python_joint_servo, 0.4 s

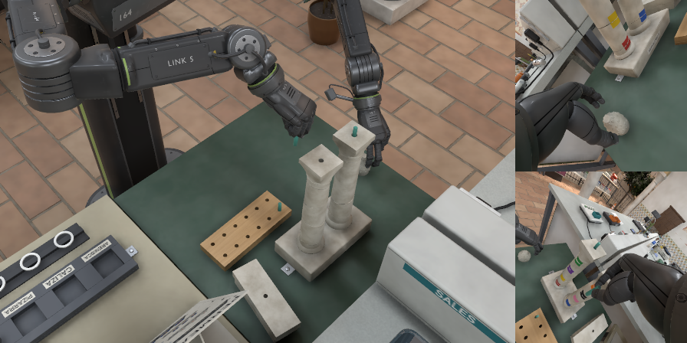R joints 100 33 -99 97 68 -60 54, 590 -62 327, 2 1 -100, 95 33 2, 0, tips 13 32 104, 14 47 106, 5 38 53, -8 35 47, -18 35 43. L joints 70 39 -102 72 73 -25 13, 612 192 66, 0 0 -100, -86 51 0, 56, tips 13 -5 105, 20 -73 106, 6 -74 105, -8 -34 55, -18 -33 50. Torso joints 755. Base. Camera 998 -637 1067, -42 48 -77, 76 66 0
right.servo_j([1.750, 0.580, -1.722, 1.701, 1.188, -1.047, 0.936])
right.gripper.move(0.000)
right.move_thumb(0.013, 0.032, 0.104)
right.move_index(0.014, 0.047, 0.106)
right.move_middle(0.005, 0.038, 0.053)
right.move_ring(-0.008, 0.035, 0.047)
right.move_little(-0.018, 0.035, 0.043)
left.servo_j([1.230, 0.681, -1.784, 1.257, 1.282, -0.442, 0.219])
left.gripper.move(0.056)
left.move_thumb(0.013, -0.005, 0.105)
left.move_index(0.020, -0.073, 0.106)
left.move_middle(0.006, -0.074, 0.105)
left.move_ring(-0.008, -0.034, 0.055)
left.move_little(-0.018, -0.033, 0.050)
torso.move(0.755)
base.move(0.000, 0.000, 0.000)

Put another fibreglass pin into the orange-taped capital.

right.servo_j([1.769, 0.491, -1.668, 1.386, 1.342, -1.036, 0.663])
right.move_thumb(0.014, 0.041, 0.101)
right.move_index(0.015, 0.038, 0.102)
right.move_middle(0.005, 0.038, 0.052)
right.move_ring(-0.009, 0.035, 0.047)
left.servo_j([1.229, 0.681, -1.785, 1.255, 1.282, -0.441, 0.218])
left.move_little(-0.017, -0.033, 0.050)
torso.move(0.756)
